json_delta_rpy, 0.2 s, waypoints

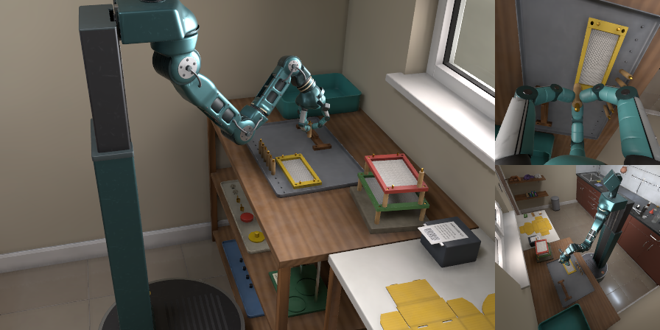R 538 153 151, 3 -1 -100, -96 28 -3, 9, tips 0 -13 136, 11 6 135, -11 6 136. Base. Camera -92 -1473 1056, 21 83 -52, 97 -24 0

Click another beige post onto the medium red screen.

{"arm": {"position": {"x": 37.8, "y": -39.3, "z": 11.6}, "rotation": {"roll": -0.4, "pitch": -1.1, "yaw": -1.2}, "grip": 0.00, "thumb": {"thumb_x": 0.0, "thumb_y": 3.2, "thumb_z": -1.8}, "index": {"index_x": -5.2, "index_y": -3.0, "index_z": -3.5}, "middle": {"middle_x": 5.6, "middle_y": -3.0, "middle_z": -3.6}}}
